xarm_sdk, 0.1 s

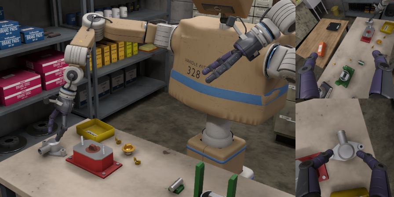R 524 -380 876, 41 -6 -91, -17 -99 -1, 55, tips 0 -35 146, 0 36 147. L 379 189 1219, 58 -52 -62, -76 -62 -20, 126, tips 0 75 146, 0 -74 147. Base. Camera 1113 687 1526, -66 -64 -40, -70 71 1
right.set_servo_cartesian([523.9, -380.2, 875.7, -179.6, -24.4, -9.9])
right.set_gripper_position(369)
right.move_thumb(0.0, -35.4, 145.8)
right.move_index(0.0, 35.9, 146.7)
left.set_servo_cartesian([378.8, 188.5, 1219.0, -162.2, -49.0, -64.6])
left.set_gripper_position(850)
left.move_thumb(0.0, 74.6, 146.0)
left.move_index(0.0, -74.1, 146.5)
base.move(0.0, 0.0, 0.0)

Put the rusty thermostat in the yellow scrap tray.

right.set_servo_cartesian([518.0, -357.3, 888.4, -178.7, -22.4, -19.9])
right.set_gripper_position(268)
right.move_thumb(0.0, -29.3, 145.8)
right.move_index(0.0, 29.1, 146.7)
left.set_servo_cartesian([378.7, 188.7, 1219.0, -162.3, -49.1, -64.6])
base.move(0.1, 0.0, 0.0)
